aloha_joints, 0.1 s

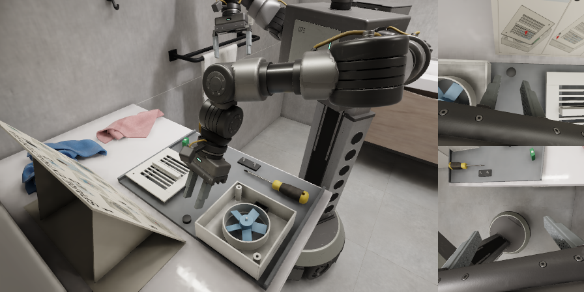R joints 129 46 -88 144 -60 25 -20, 354 -152 273, 14 41 -90, 71 -68 -20, 110. L joints 103 29 -112 91 -69 -13 -11, 653 274 75, 40 13 -91, 31 -95 0, 35. Torso joints 704. Base. Camera 758 675 527, -32 -74 -59, -92 39 0
[1.802, 0.513, -1.957, 1.583, -1.210, -0.222, -0.196, 0.32, 2.260, 0.807, -1.540, 2.509, -1.042, 0.443, -0.346, 1.00, 0.704, 0.000, 0.000, 0.000]

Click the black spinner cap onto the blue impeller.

[1.781, 0.509, -1.963, 1.556, -1.189, -0.230, -0.218, 0.32, 2.259, 0.806, -1.540, 2.508, -1.042, 0.443, -0.347, 1.00, 0.703, 0.000, 0.000, 0.000]
